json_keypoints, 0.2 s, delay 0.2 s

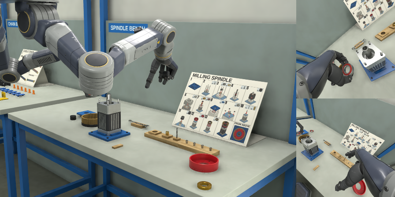R 464 -349 1153, -8 33 -94, 97 25 0, 96, tips 15 -12 123, 24 106 124, 6 106 126, -10 41 66, -22 39 59. L 502 94 1038, 0 0 -100, -100 -1 0, 40, tips 15 -19 124, 23 -74 125, 6 -74 125, -10 -42 56, -22 -42 51. Base. Camera -468 -1222 1382, 70 68 -22, 70 -71 1
{"right": {"points": [473.8, -389.3, 1265.3, 407.7, -364.2, 1152.3, 519.8, -334.6, 1152.8], "thumb": [14.5, -12.4, 122.5], "index": [23.8, 105.5, 124.4], "middle": [5.8, 106.1, 125.9], "ring": [-9.8, 40.7, 65.6], "little": [-21.7, 39.4, 59.2]}, "left": {"points": [501.8, 93.2, 1157.7, 471.6, 93.5, 1037.7, 531.6, 93.8, 1037.6], "thumb": [15.0, -18.7, 124.1], "index": [23.4, -73.6, 125.3], "middle": [6.0, -74.0, 125.2], "ring": [-10.4, -42.3, 55.8], "little": [-21.9, -41.8, 50.8]}, "base": [0.0, 0.0, 0.000]}

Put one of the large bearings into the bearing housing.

{"right": {"points": [473.5, -389.6, 1265.1, 407.5, -364.4, 1152.1, 519.7, -334.8, 1152.7], "thumb": [14.6, -12.4, 122.5], "index": [23.8, 105.5, 124.6], "middle": [5.9, 106.3, 125.8], "ring": [-9.8, 40.7, 65.7], "little": [-20.9, 39.7, 59.3]}, "left": {"points": [521.7, 17.3, 1214.6, 499.0, 16.7, 1094.5, 544.6, 17.0, 1094.6], "thumb": [17.0, -30.7, 122.1], "index": [22.7, -67.3, 124.3], "middle": [6.0, -68.4, 123.6], "ring": [-10.6, -42.6, 55.6], "little": [-21.5, -41.8, 50.7]}}
